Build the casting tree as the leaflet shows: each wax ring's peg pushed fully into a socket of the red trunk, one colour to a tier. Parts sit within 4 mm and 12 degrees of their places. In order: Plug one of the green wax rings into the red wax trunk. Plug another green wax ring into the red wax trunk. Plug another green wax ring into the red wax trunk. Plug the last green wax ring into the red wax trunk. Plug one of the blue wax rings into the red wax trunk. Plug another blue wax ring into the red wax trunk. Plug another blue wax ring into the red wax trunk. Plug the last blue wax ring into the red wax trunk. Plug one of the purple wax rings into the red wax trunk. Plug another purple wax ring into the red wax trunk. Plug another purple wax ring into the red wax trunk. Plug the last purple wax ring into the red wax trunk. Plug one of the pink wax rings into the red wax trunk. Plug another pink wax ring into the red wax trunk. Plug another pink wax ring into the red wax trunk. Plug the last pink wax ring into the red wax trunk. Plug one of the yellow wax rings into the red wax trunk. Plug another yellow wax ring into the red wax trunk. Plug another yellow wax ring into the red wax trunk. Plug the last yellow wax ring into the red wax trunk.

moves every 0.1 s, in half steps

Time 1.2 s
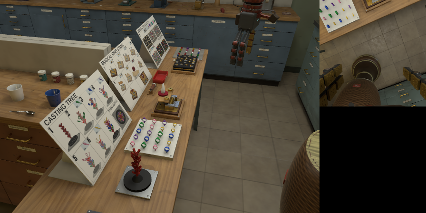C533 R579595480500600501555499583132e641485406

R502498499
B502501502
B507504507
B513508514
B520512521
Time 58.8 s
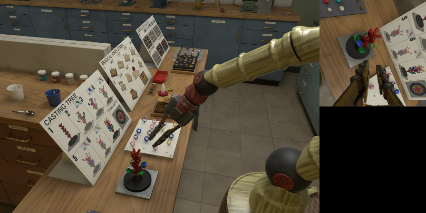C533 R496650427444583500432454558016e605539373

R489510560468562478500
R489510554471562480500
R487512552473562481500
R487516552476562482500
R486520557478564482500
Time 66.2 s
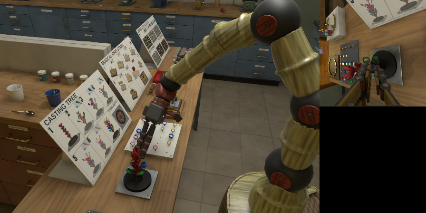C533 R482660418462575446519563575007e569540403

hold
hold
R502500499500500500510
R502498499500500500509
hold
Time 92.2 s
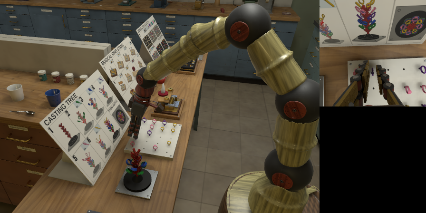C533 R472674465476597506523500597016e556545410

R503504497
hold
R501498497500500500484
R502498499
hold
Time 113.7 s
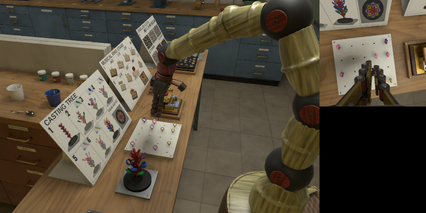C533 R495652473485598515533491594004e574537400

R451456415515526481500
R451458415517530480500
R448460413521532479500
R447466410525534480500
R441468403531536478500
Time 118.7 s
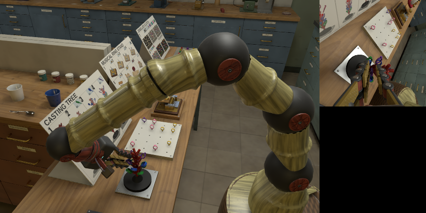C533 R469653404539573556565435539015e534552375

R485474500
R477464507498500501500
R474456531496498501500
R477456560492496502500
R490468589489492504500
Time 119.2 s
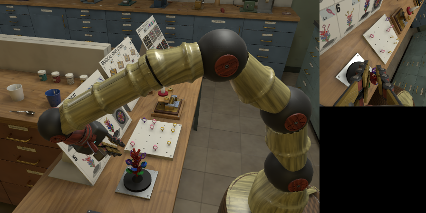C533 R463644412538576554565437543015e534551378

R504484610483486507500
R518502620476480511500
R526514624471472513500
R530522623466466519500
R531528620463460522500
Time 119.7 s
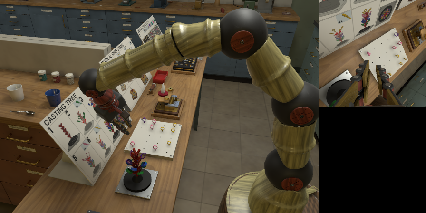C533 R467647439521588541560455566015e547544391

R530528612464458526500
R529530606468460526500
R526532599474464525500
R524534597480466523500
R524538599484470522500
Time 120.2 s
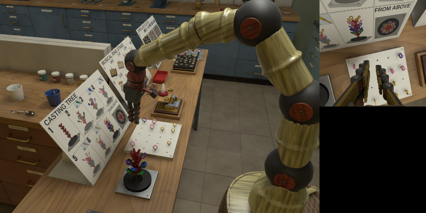C533 R474655467492598518539486591015e559542404

R524542604486474521500
R524546606488480516500
R521546602493486513500
R518542585499492509500
R513534563499496504500
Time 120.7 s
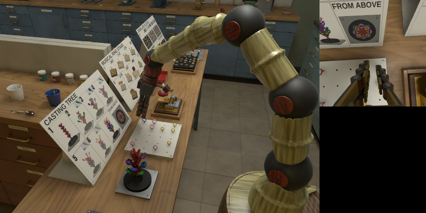C533 R479668495477597506524499597015e557549421

R508522533501498502500
R503512510
R501504497
hold
hold
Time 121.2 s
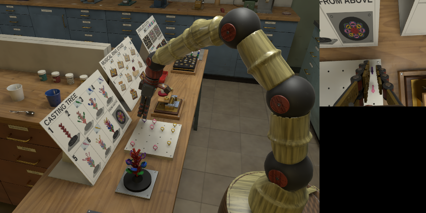C533 R480671498476597506523499597015e556551425

R502496499
hold
hold
R501496496
R500496494
hold
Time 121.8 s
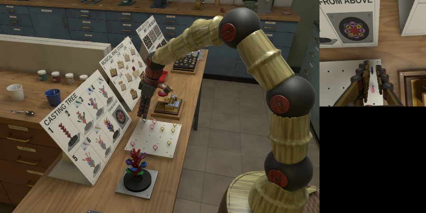C533 R480671497477597506524499597015e556551425

hold
hold
R503502497
R503508497
R501514497
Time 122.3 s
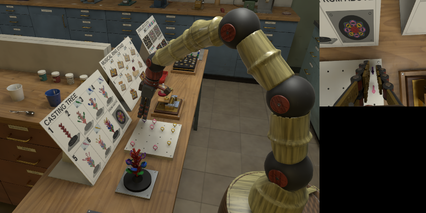C533 R480672497477597506523499597015e556551425

R501514497
R501512497
hold
R501500497
R501496497500500500485
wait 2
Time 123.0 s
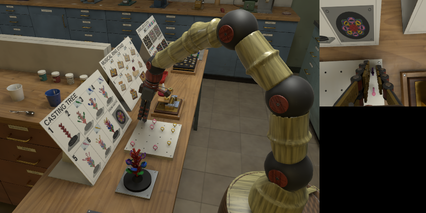C533 R480675497477597506523499597015e555552426

R501498497
hold
hold
hold
hold
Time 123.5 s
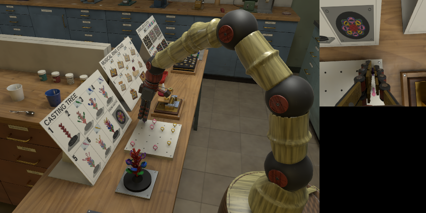C533 R480675497477597506523499597005e555552426

hold
hold
hold
hold
R501490497
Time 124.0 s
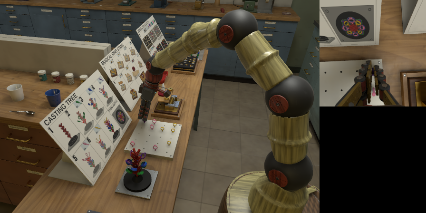C533 R480675497477597506523499597004e555552426

R501482497
R501468497
R504454492500498500500
R506438473503496501500
R513430446505494503500
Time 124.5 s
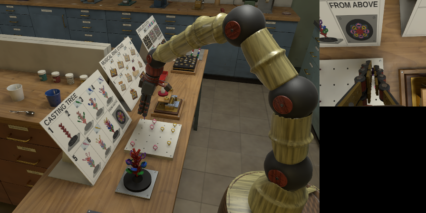C533 R480665494476597507522499598004e558549422

R518430417508492504500
R523436397508486504500
R523446386512480505500
R524454382517474507500
R526460379524468509500
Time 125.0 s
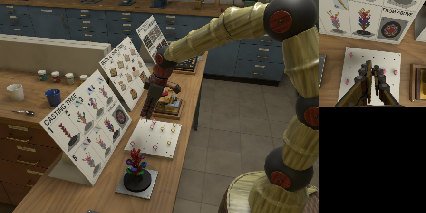C533 R486651467468594515506486599004e575537399

R527462379528464510500
R529464378534460508500
R527466379536460508500
R526470379536462508500
R522474382535464506500e611510459
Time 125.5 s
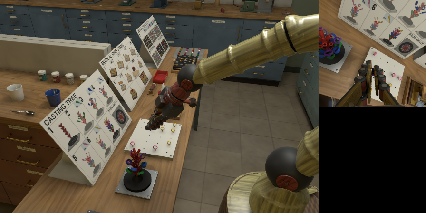C533 R493643435454583531477455586004e604535376

R517476384530468503500
R511480386526474502500
R503492386521480502500
R491502388517484501500
R473520399513488500500
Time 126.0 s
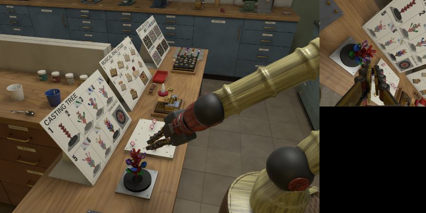C533 R493640406445574539463437568004e624542380

R462536418508492500500
R459544448504494501500
R467538475
R482524495
R493510504
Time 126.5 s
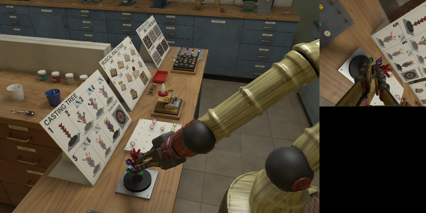C533 R485650396444573540461435565004e611544383

hold
hold
hold
hold
hold
R504498505
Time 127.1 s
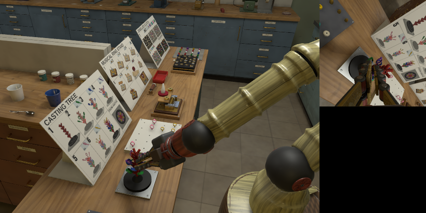C533 R485650396444573540461435565004e611544383

R502498508
hold
R503498501
hold
hold
R501498504
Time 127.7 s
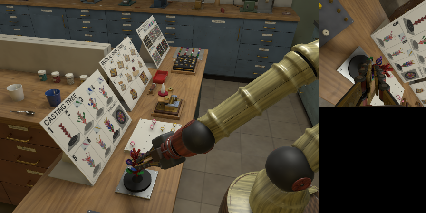C533 R485650397444573540461435565004e611544383

R502500506
R500502506
R499502504
R499502504
R501502504
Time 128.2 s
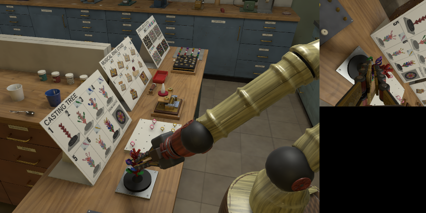C533 R485651398444573540461435565004e610544383

R501502504
hold
hold
hold
R501502504
R498506507
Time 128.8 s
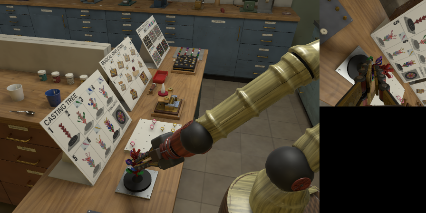C533 R484652398444573540461435565004e609545382

R497508509
R499506509
hold
hold
R501500504500500500510
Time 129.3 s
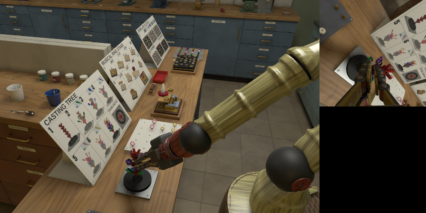C533 R484654399444573539461435565004e608545382

R503498501500500500509
hold
hold
hold
hold
hold
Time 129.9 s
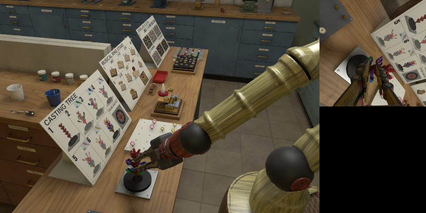C533 R484654399444573539461435565015e608545382

hold
R504492499
R507488496
R514476490
R522464491497502499504
R535454506495504497500
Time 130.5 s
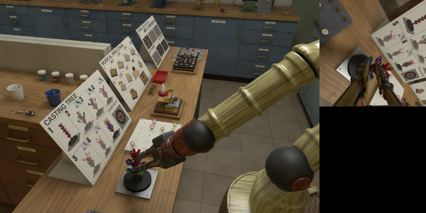C533 R486650397444573539461435565015e612544383

R542454527491508499500
R540468555482514497500
R534484575475520495500
R520500586467528494500
R512510586462534493500
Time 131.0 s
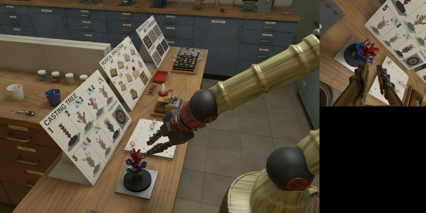C533 R495644411451581533469449580019e619539378

R505520591457542488500
R504526593454550485500
R501538598455556483500
R499550599458556479500
R499568592465546481500
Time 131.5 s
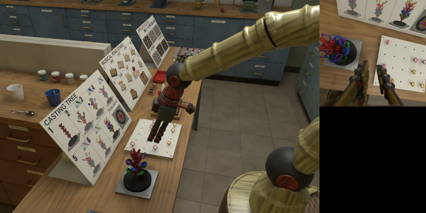C533 R494653435474596513505488599019e591533383

R498578580477536486500
R501576556489522491500
R500562534496512495500
R502540514
R501520502502502499500
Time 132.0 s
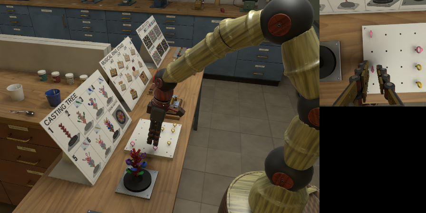C533 R493670449483599504523500597019e572538397

R501504497
hold
hold
hold
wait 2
R501496497
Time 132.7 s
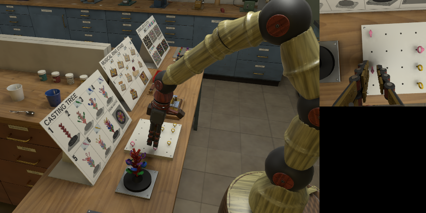C533 R493671449483599505523499597019e572538398

hold
hold
hold
R502504499
R502510499
R502516499
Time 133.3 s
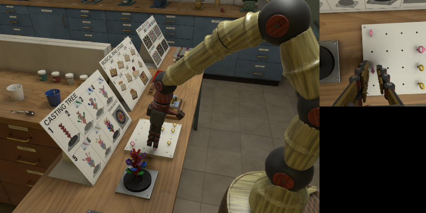C533 R493672449483599505523499597019e571539398

R502514499
R504510499
R502504499
R502500499
hold
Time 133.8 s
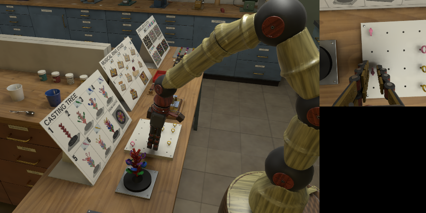C533 R493675449483599505523499597019e570540399

R502498499500500500481
hold
hold
hold
hold
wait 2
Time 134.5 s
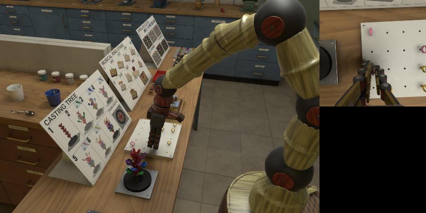C533 R493675449483599505523499597008e570540399

hold
hold
hold
hold
hold
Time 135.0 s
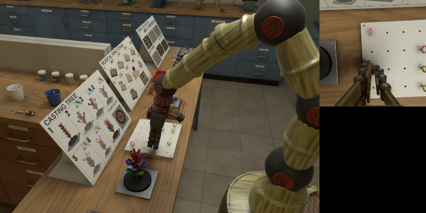C533 R493675449483599505523499597007e570540399

R501492497
R501486497
R501472497501498502500
R505456494501496502500
R509434481501488504500
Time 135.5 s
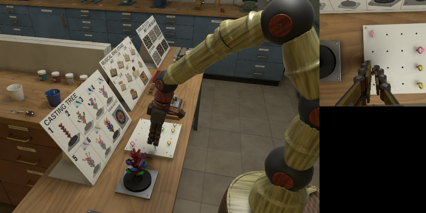C533 R493670448483598505522499598007e573538397

R513422467502476508500
R515422454506460513500
R517432447509446516500
R516446449514438519500
R515456454517436520500
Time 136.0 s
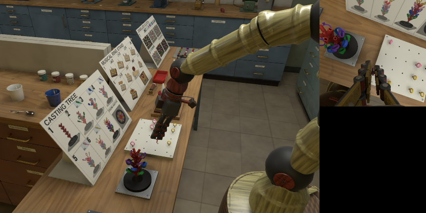C533 R497652436468595504480490597007e591534383

R512464459519438521500
R511468461519440521500
R510472464523442520500
R510472464525442521500
R508474458528442523500
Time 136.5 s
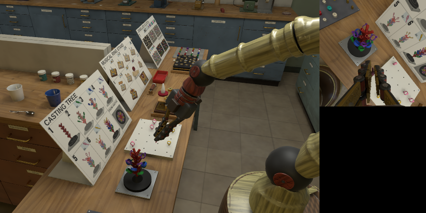C533 R500645426450587501439464570007e607536372

R506472452530442522500
R503474443534444523500
R496474434534448523500
R485486429529458518500
R473498433521468514500
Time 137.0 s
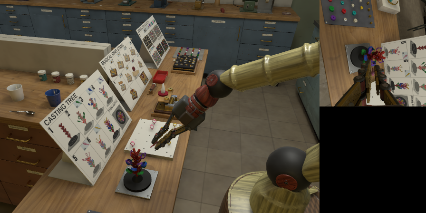C533 R499640411436577499426439529007e623543363

R467514454513480509500
R469522474506490506500
R476520491503496503500
R489512499
R499502503
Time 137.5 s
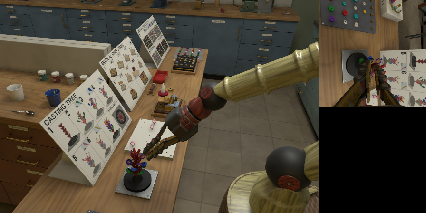C533 R492645404433574498427434517007e622545369

hold
hold
hold
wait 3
R503498503
hold
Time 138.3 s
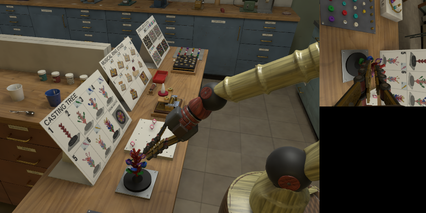C533 R492645404433574498427434517007e622545368

hold
R503496501
hold
R501498502
R499500503
R499502503
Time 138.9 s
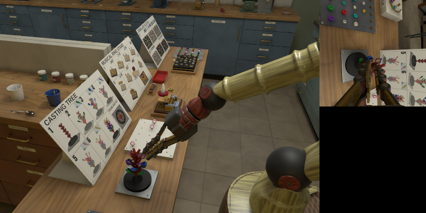C533 R491645405433574498427434517007e622545369

R499502503
R499502503
R499502503
R499502503
hold
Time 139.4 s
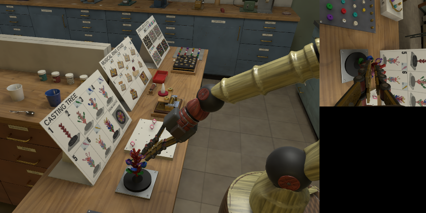C533 R490646405433574498427434517007e620545369

hold
hold
R499500503
R495506504
R495508504
R494506502
